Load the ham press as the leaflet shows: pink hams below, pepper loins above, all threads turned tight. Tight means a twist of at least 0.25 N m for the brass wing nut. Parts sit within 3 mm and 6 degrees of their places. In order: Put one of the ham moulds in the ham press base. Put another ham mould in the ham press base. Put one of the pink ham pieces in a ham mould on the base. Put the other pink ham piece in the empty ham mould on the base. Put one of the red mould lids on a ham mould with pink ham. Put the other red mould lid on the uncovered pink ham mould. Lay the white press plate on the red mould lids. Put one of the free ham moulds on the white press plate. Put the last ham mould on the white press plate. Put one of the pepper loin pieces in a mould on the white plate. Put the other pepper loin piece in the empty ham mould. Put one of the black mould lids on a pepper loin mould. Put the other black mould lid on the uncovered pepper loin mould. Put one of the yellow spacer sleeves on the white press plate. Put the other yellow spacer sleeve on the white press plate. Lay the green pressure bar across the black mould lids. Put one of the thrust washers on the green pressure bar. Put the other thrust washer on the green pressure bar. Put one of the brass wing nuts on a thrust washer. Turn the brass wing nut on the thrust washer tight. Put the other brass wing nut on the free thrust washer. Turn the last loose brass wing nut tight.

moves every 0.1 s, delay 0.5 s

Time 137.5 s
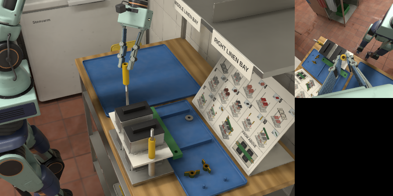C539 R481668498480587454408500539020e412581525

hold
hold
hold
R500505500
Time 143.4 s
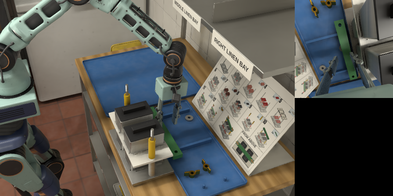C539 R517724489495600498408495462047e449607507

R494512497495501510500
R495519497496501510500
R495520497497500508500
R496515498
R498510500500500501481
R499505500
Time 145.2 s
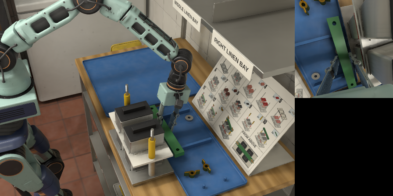C539 R516728488487599495408486463037e451609508

R470454475496501513500
R471462477495501514500
R478475483496500510500
R486484489498500505500
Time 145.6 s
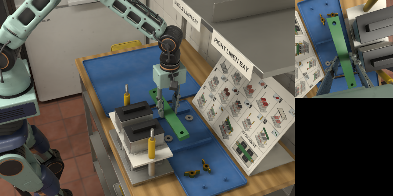C539 R515703484500600499407500463037e437594505

R492493495
R498498499500500501500
hold
hold
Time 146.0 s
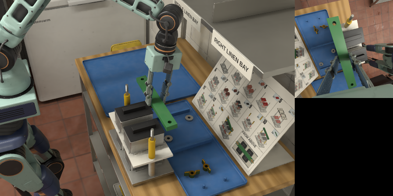C539 R503684474484598494408483464037e434591504

hold
hold
hold
R491500496
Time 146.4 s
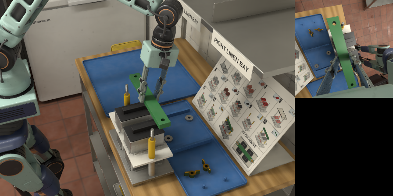C539 R501681472481598493409480464037e433591503

R482500493500500501500
R480499492
R484500493
R492502496
R497503498
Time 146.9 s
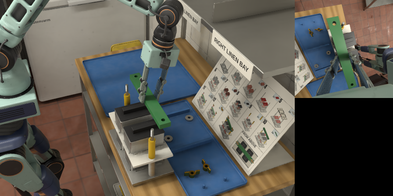C539 R499682472481598493409479464037e432590503

R500503500
R500503500
R500503500
R500504500
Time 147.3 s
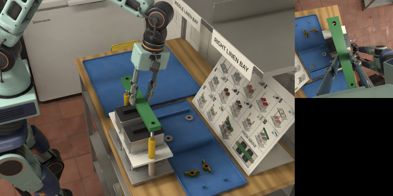C539 R493682469480598493409479464037e428587503

R500503500
hold
hold
R500505500
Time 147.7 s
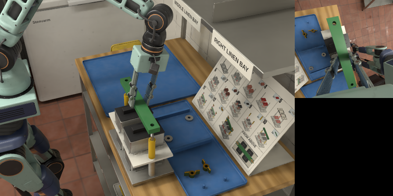C539 R493683469480598493409479464037e428587503

R500510500
R500512501
R500510501
R500508500
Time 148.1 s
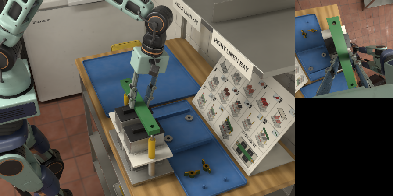C539 R493684469480598493409479464037e429588503

R500507500
hold
R500501500
hold
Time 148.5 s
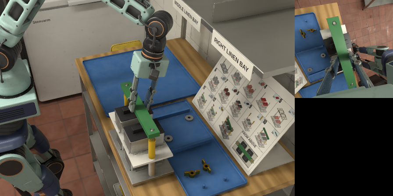C539 R493689469480598493409479464037e430589503

hold
R500503500
R500507500
R500508500
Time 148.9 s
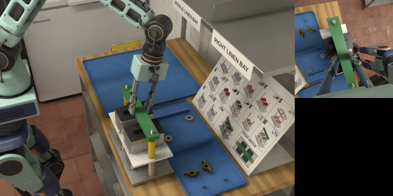C539 R493691469480598493409479464037e431589503

R500506500
R500503500
hold
hold
R500500500500500500510
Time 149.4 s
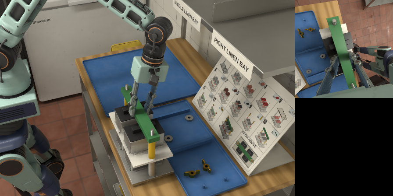C539 R493694469480598493409479464037e432590503

R500500500500500500508
hold
hold
R500499500
R502491501500499499500
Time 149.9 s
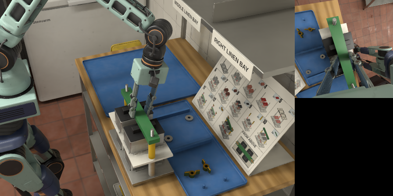C539 R493695469480598493409479464037e432590503

R506482503501498497500
R518480508504493491500
R531486514507487486500
R540502519506482488500
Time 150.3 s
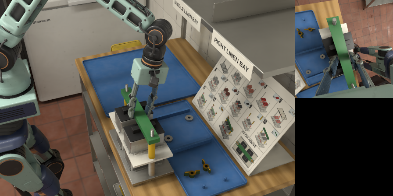C539 R493695469480598493409479464045e432590503

R544519520504479493500
R541537519502477497500
R532548516501477499496
R520555512502477502500
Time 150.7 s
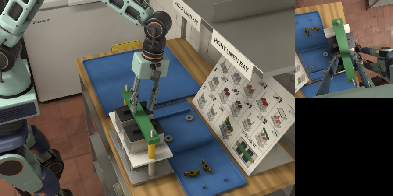C539 R498688471490599496411489456045e428587502

R511558508504477505500
R504557504505479507500
R499550502505484507500
R497535501503491504500
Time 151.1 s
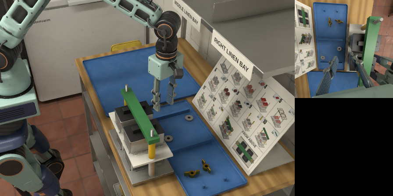C539 R516698480499600500429499429045e440597501

R497521499
R498509499500499499500
hold
hold
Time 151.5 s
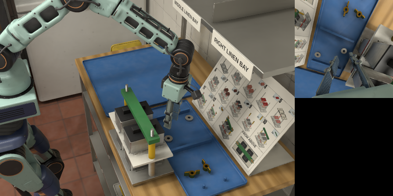C539 R520723483489599504455499410041e453613496

hold
hold
hold
hold
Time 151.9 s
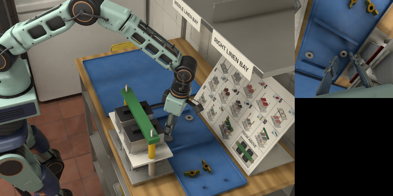C539 R519731483487599505461500408041e455616495

R500509501
R500517501
R501518500
R501512500501500500483
R500507500
hold
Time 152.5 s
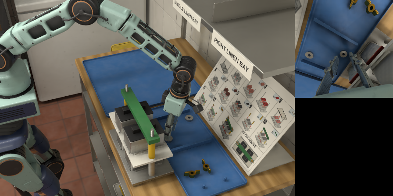C539 R519731483487599505461500408041e455617495

R500500500
hold
R500500500500500500493
R500500500500500500504
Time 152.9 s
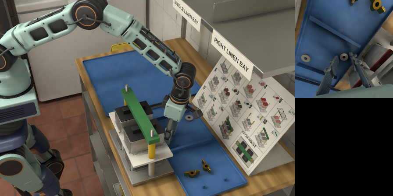C539 R519738483487599506461500408035e457620494

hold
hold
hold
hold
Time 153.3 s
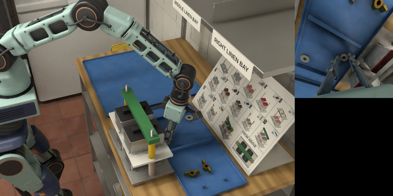C539 R519738483487599506461500408030e457620494

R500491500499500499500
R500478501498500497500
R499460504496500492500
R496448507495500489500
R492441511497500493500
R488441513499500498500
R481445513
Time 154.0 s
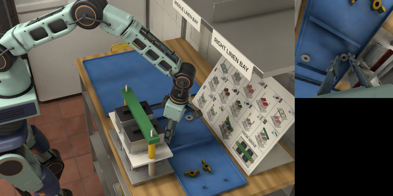C539 R519734483489599504461500408030e455616495

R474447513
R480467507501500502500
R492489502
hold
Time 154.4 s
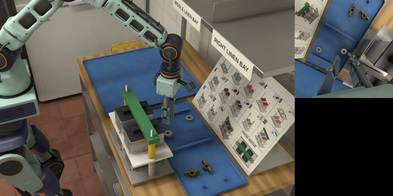C539 R516709487501600500461500408024e440597501

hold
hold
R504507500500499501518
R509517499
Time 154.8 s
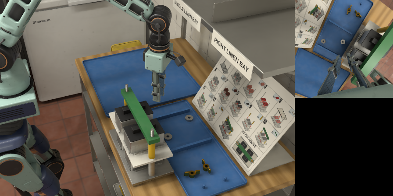C539 R508694491500600501461501408024e429588503

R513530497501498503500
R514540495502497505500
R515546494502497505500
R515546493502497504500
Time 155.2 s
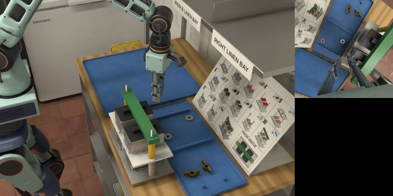C539 R509696491499600501461500408024e431589503

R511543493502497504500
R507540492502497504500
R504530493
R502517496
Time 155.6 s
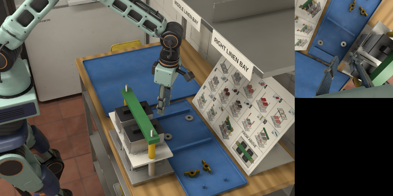C539 R515712489492600503465500407042e444601500

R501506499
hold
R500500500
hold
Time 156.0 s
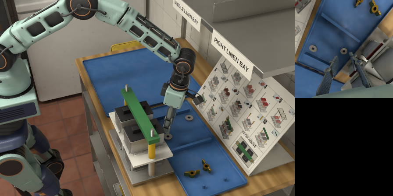C539 R519729486486599505468500405042e454615497

hold
hold
hold
hold
R500509500
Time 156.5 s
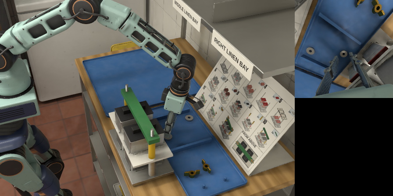C539 R519731485487599505468500405042e454616497

R500518500500499500500
R500519500
R500513500500500500483
R500506500
R500503500
hold
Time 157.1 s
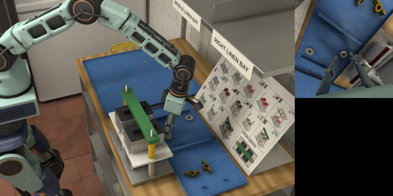C539 R519734485487599504469500405042e456618496

hold
hold
R500491500499500499495
R500479501499500497500
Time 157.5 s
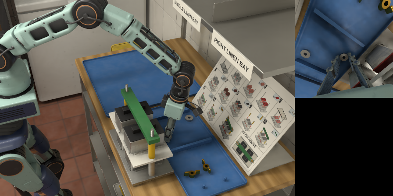C539 R519738485487599505469500405029e457620496

R499461503497501492500
R497448506496502489500
R493440509497502492500
R487441510499502498500
R480444510500503501500
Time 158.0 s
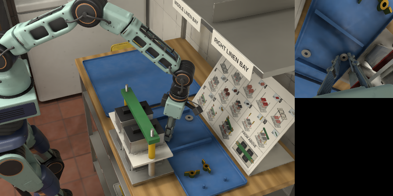C539 R519734485489599504469500405029e455616497

R472446509500503502500
R463452507502502505500
R456459503504502508500
R454468500504502509500
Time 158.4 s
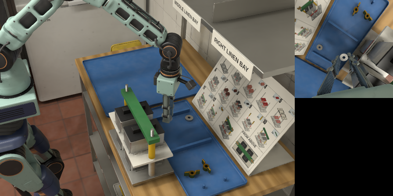C539 R516710489501600500466500406029e440597502

R456476500503502509500
R467485500502501507500
R480492499
R490498499
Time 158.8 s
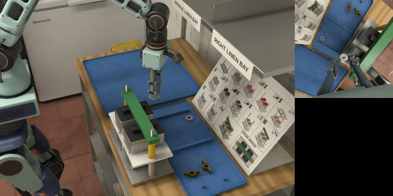C539 R500688492496600502462501407029e423584503

hold
R500500500
hold
hold
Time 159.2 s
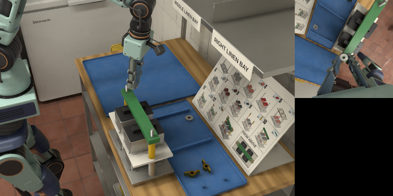C539 R486681492488599506461500408029e414579503

hold
hold
hold
R496501505
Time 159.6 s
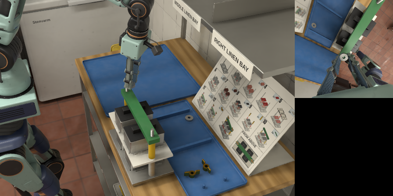C539 R485681491487599506461500408029e414579503

R492502509
R491501510
R493501508
R496503504500501500500
R499504501
R500503500500500500500
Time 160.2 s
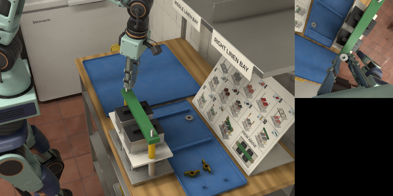C539 R483681493487599506461500408029e412578503

R500503500
R500504500
R500505500
hold
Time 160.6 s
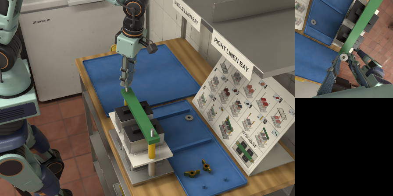C539 R481682496487599505460500408029e411578504

hold
hold
hold
hold
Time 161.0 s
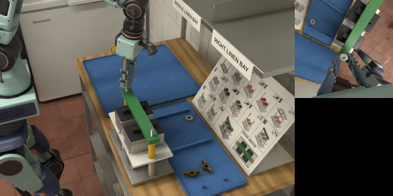C539 R481684496487599505460500408029e411578504

R501500500
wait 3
R500507500
R500514500
R500514500
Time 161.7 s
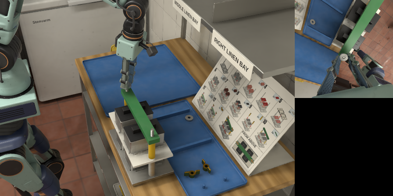C539 R482684496487599505460500408029e412578504

R500510500
hold
hold
R500502500500500500511
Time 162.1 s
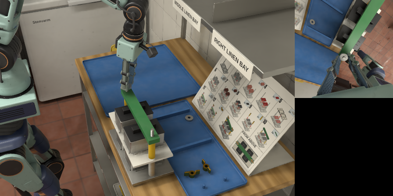C539 R482687496487599505460500408029e413579504

hold
hold
hold
R500498500
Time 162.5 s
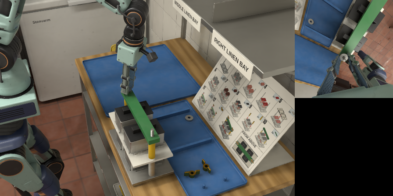C539 R482690496487599505460500408029e414579504

R500490500
R502480499
R510474490500500499500
R521474478
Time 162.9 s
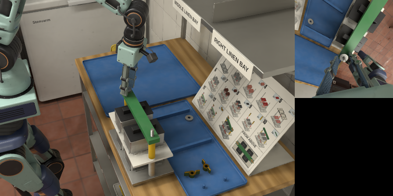C539 R482690495487599505460500408040e414579504

R533486466499500499500
R541501459499500499500
R544512457499500498500
R544518456
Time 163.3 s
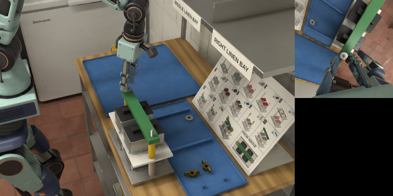C539 R484683494488599505460500408040e412578503

R543523458499500498500
R543527461499500497503
R540533467499500497503
R537540474499500497500
